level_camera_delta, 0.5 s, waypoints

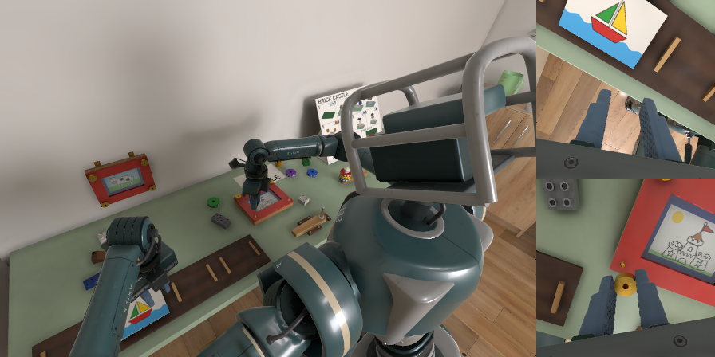R -13 638 640, 1 100 0, 31 0 95, 21. L -222 594 298, 1 100 -1, 59 1 80, 31. Base. Camera 726, 3 64 77, 100 -5 0

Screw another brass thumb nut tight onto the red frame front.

R488523497500486501498 L500500501500500500500 B500501500
